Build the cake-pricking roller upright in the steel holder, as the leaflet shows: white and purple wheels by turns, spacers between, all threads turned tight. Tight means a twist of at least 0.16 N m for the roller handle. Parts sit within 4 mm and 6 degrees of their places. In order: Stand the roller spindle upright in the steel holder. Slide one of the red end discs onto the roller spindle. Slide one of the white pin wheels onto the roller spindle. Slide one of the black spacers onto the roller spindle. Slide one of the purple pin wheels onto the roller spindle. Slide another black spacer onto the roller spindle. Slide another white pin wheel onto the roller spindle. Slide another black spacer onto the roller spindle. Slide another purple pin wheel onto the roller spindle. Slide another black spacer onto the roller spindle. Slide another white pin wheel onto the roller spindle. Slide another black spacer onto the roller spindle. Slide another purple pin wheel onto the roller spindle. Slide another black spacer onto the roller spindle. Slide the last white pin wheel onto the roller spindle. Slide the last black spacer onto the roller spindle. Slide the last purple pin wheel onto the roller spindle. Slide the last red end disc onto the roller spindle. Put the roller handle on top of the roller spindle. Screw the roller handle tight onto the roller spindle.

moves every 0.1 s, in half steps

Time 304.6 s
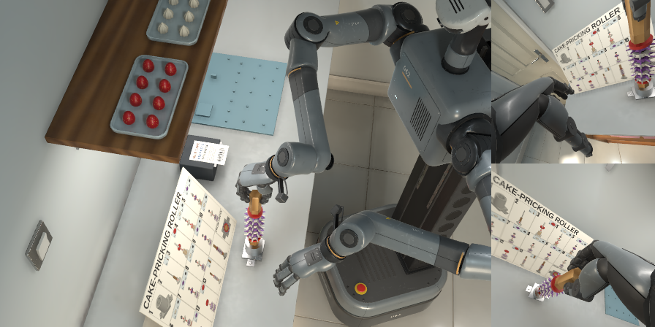C557 R511834443508600497407509535023t516526623i525566625m506565625r487542557e544770526 L540849397500600500596500527096t517513622i529394623m506393625r482393621e649788374

R500500500500498500500t501508499i500495499m500496499
R500500500500494500500t500501500i500499500m500499500
Rt500499500i500501500m500501500
R500502500500496500500t500499500i500502500m500502500
R500502500500496500500t500499500i500502500m500503500
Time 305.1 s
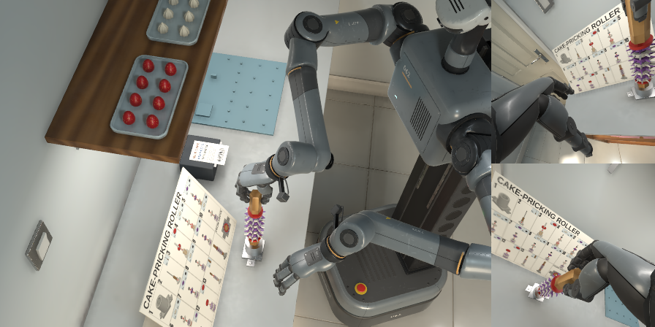C557 R511835442508600497405509531026t516524624i525567625m506566625r487542557e543770526 L540849397500600500596500527096t517513622i529394623m506393625r482393621e649788374

R500500500500492500500t500498500i500503500m500503500
R500498500500476500500t500493500i501508500m500509500r500499503
R502498501500456500500t500493500i501508500r500499505
R502500501498434499500m500506500r500499505e486494552
R502500501498416499500t500498500r500499506
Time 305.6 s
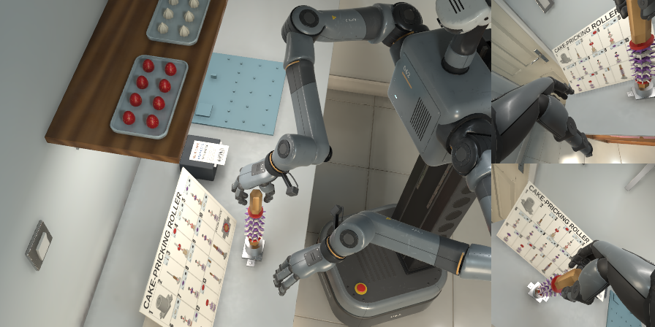C557 R512835442509600500400509500042t516517624i526576625m506576625r487541561e541770533 L540849397500600500596500527096t517513622i529394623m506393625r482393621e649788374

R500500503500408500500r500499505
R500500503500406500500e490506560
R500498500500406500500
R501498498499406502500
R500500500498406499500
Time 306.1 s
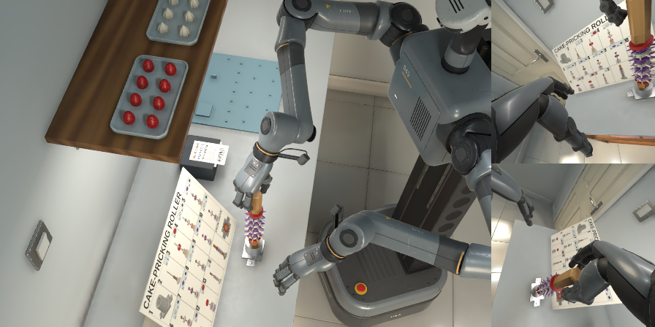C557 R512835443505600508436509424044t516516624i526576625m506576625r487540566e539772548 L540849397500600500596500527096t517513622i529394623m506393625r482393621e649788374

R500500503498408499500t501504500i500497500m500497500
R499500502498418499500t501505499m500497499
R500500500500434500500t501512498i500494499m500494498r500501498e498520489
R501500498500460500500t500504500i500495500m500496500r500500501
R501498498500486500500t500502501i500495500m500496501r500500501
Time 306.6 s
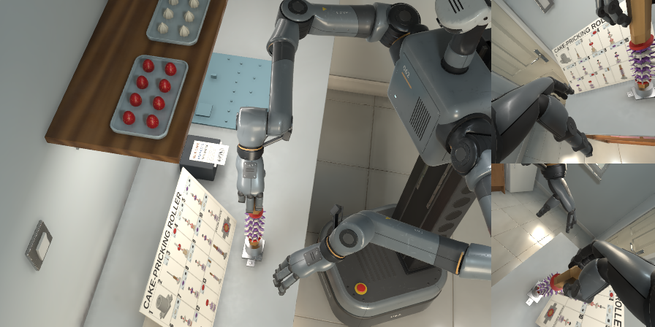C557 R512835443501600509496509401029t517525623i526571624m506571624r487540565e538778548 L540850397500600500596500527096t517513622i529394623m506393625r482393621e649788374

R502498501t500501501i500496500m500497501
Rt500503500i500495500m500495500
Rt500505500i500499500m500495500
Rt500499500m500495500
Rt500504499i500496499m500498499
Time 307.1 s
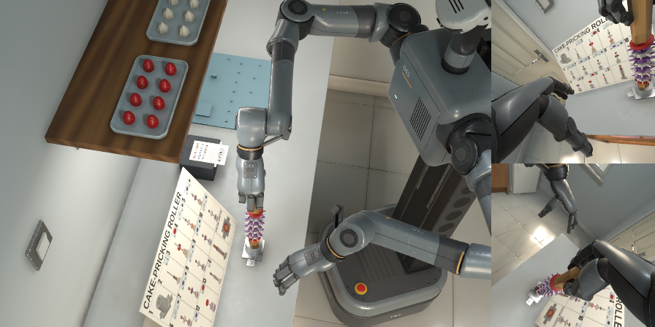C557 R512834443501600509497509400025t517525624i525568625m506566625r487540567e538778548 L540849397500600500596500527096t517513622i529394623m506393625r482393621e649788374

Rt501515496i499490498m500494497r500500498
Rt502522493i499489497m500492496r500500497
R500500500500502500500t502520494r500500497
R500500500500522500500i499488497r500500497
R500500500500546500500r500500497
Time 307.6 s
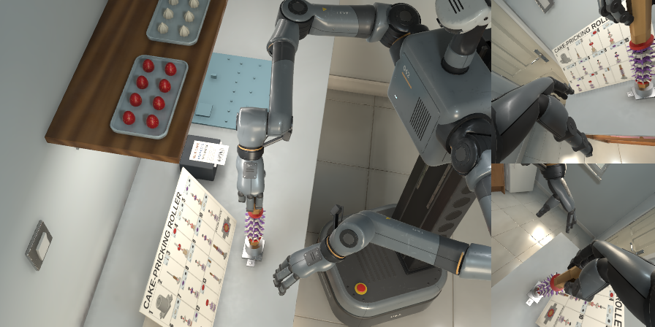C557 R512835443501600509490509401021t516528623i525567625m506564624r487540563e538777548 L540849397500600500596500527096t517513622i529394623m506393625r482393621e649788374

R500500500500568500500r500500497
R500500500500584500500t504520494i499488496m500492497r500500497
R500500500500594500500t505523493i499486496m500491497e506470482
R500500500500598500500t505526491i499485495m500489496r500501497
R500500497500590500500t505527490i499484495
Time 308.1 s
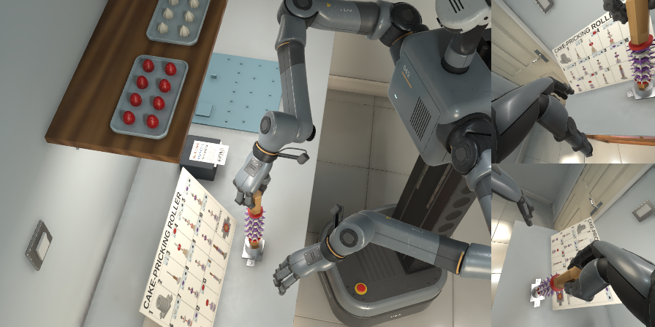C557 R512835443507600506423509436020t516528623i525566625m506563624r487541559e539770546 L540849397500600500596500527096t517513622i529394623m506393625r482393621e649788374

R500500497500574500500e507490458
R500500500501560498500r500501499
R500500500500550497500
R500500500500544497500
R500502500501542498500
